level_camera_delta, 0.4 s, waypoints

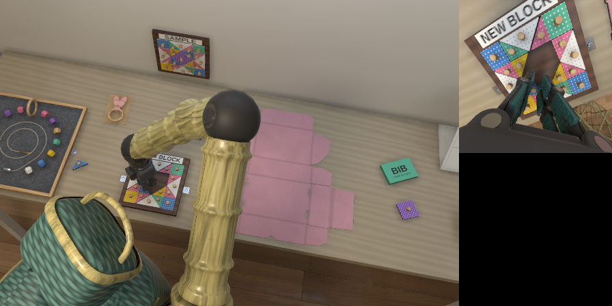R -229 1399 635, 0 100 1, 58 1 -81, 16. Base. Camera 2251, 3 88 47, 100 -3 0

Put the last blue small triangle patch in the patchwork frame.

R451460519509438492505 B500500500
